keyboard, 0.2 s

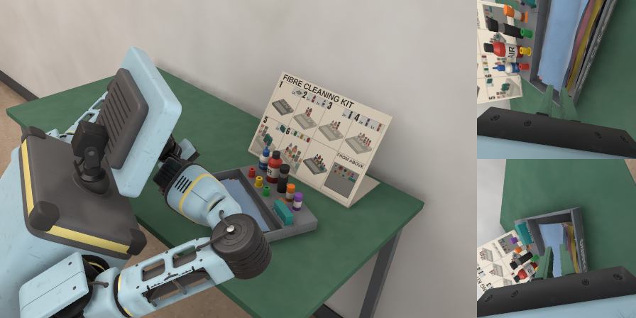R 5 832 970, 60 75 26, -69 66 -30, 14. L -68 835 1139, 60 75 27, -69 66 -30, 14. Base. Camera 920, 3 56 83, 100 -6 0

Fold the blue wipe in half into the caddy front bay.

R> a1 r6 k1 j2 L> r5 s1 k1 j2
